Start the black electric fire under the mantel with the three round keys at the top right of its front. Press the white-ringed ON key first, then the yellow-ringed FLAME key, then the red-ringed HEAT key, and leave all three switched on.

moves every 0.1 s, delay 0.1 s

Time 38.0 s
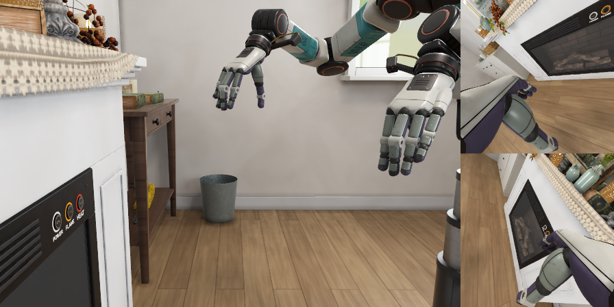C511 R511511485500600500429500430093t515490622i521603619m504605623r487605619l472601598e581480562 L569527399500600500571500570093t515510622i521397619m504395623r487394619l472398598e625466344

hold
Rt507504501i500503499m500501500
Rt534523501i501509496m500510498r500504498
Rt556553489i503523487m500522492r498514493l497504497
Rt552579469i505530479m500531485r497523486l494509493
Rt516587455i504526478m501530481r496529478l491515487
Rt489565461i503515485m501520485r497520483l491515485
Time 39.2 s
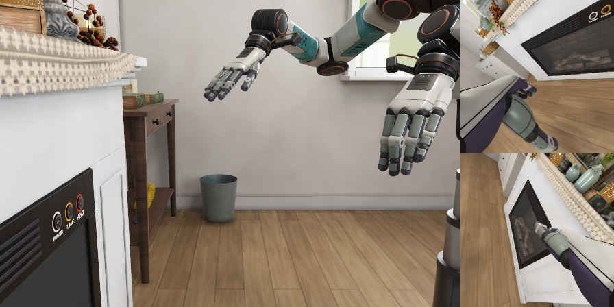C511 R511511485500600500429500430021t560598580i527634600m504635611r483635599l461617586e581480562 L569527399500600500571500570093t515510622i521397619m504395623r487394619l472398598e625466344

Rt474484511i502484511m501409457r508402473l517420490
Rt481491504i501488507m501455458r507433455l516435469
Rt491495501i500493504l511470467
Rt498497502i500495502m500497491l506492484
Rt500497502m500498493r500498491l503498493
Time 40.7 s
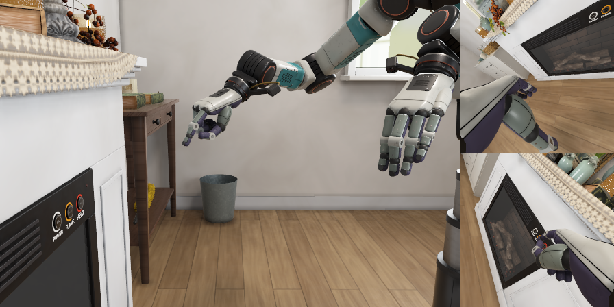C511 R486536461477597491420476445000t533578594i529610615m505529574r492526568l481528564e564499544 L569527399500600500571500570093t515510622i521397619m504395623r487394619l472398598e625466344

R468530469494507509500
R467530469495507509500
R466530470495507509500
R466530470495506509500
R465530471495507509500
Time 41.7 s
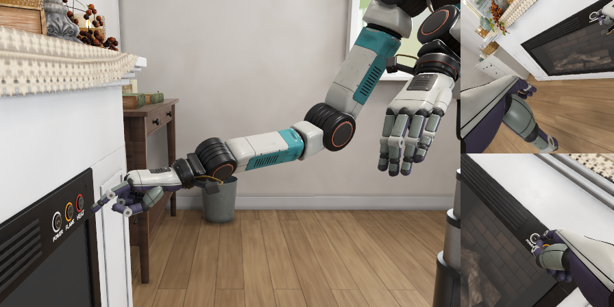C511 R447567430445582485422443472000t533578594i529610615m505529574r492526568l481528564e561524479 L569527399500600500571500570093t515510622i521397619m504395623r487394619l472398598e625466344

R479508492498503503500
R486504495
R488501499
R489500500
R493499500i500499501
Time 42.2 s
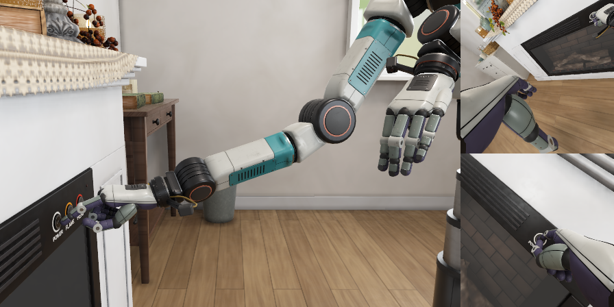C511 R437570427442580485424440476000t533578594i530609616m505529574r492526568l481528564e554517465 L569527399500600500571500570093t515510622i521397619m504395623r487394619l472398598e625466344

R495500501i499503499
hold
Ri498505498
Ri497506498 L500499500
R501500502
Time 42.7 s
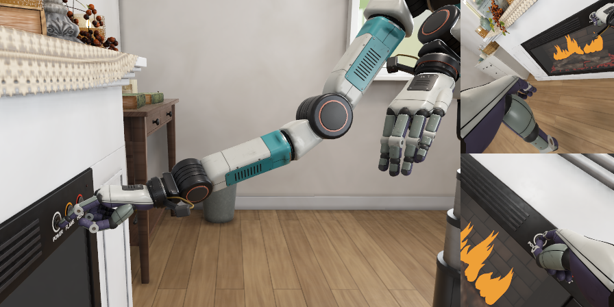C511 R436570427441579484425439475000t533578594i530605617m505529574r492526568l481528564e553517464 L570527399500600500571500570093t515510622i521397619m504395623r487394619l472398598e625466344

R507500504i497507498
R511499512i498507497
R513499521i499506498
R508500526i501500500
R501500528i502497501
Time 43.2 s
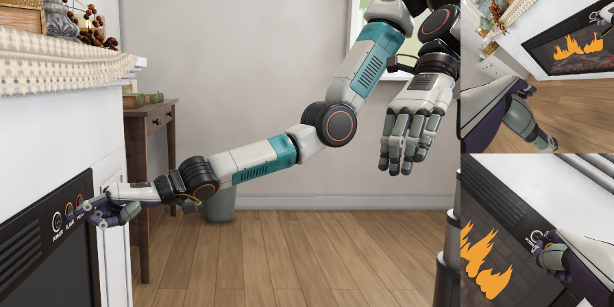C511 R440570433442580485424440476000t533578594i527614614m505529574r492526568l481528564e559523476 L570527399500600500571500570093t515510622i521397619m504395623r487394619l472398598e625466344

R494500522i502498501 L500500500
R491500511i501498501
R489499503
R489499501i500499500
R497500502i500501499
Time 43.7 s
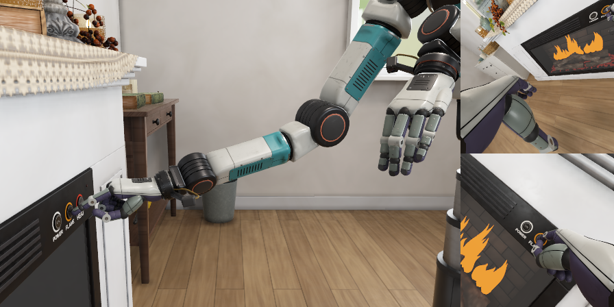C511 R437570440442580485424440476000t533578594i530609617m505529574r492526568l481528564e555521480 L570527399500600500571500570093t515510622i521397619m504395623r487394619l472398598e625466344

R505501503i498502499
R511501510i497503499
R514499520
R509500527i500501500
R500500529i501500500
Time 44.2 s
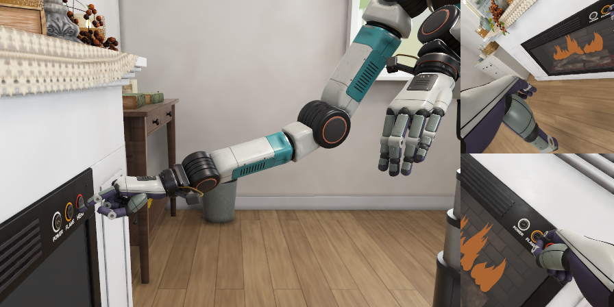C511 R441570447442580485424440476000t533578594i528611616m505529574r492526568l481528564e560524490 L569527399500600500571500570093t515510622i521397619m504395623r487394619l472398598e625466344

R493499521
R491500511
R489499504
R490499501
R498499500
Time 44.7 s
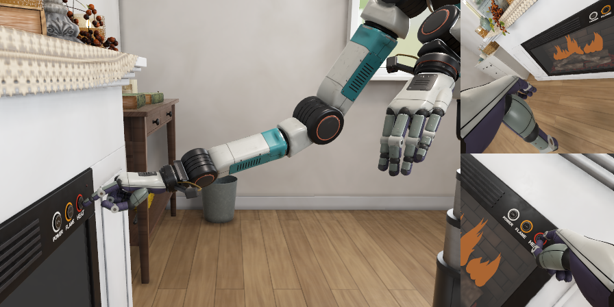C511 R437570455442580485424440476000t533578594i529610616m505529574r492526568l481528564e556521493 L569527399500600500571500570093t515510622i521397619m504395623r487394619l472398598e625466344

R508501501i499503499
R522501507i499503498
R534499517i499502499
R541499524i500501500
R544500526
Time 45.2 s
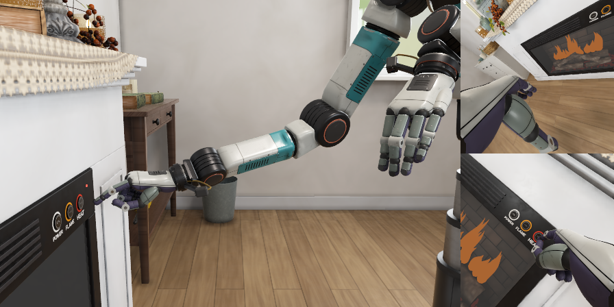C511 R447570459442580485424440476000t533578594i529611615m505529574r492526568l481528564e569526504 L569527399500600500571500570093t515510622i521397619m504395623r487394619l472398598e625466344

R541500524i500499500
R534500521
R522500514
R509500506
hold
